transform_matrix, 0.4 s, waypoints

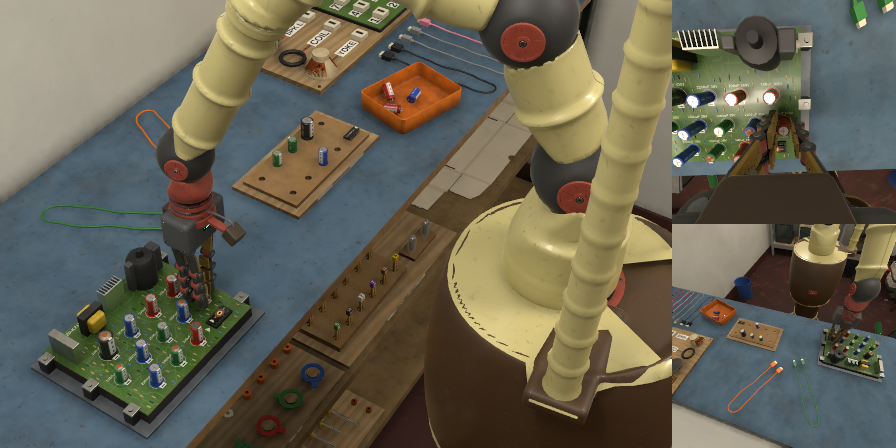R 557 116 814, 1 0 -100, -12 -99 0, 19. Camera -86 982 1961, 31 -66 -69, -90 -44 1
matrix: 0.993 -0.122 0.006 0.557 -0.122 -0.993 0.000 0.116 0.006 -0.001 -1.000 0.814; gripper: 0.019

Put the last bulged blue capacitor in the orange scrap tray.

matrix: 0.992 -0.122 0.005 0.557 -0.122 -0.992 -0.002 0.115 0.006 0.001 -1.000 0.817; gripper: 0.028
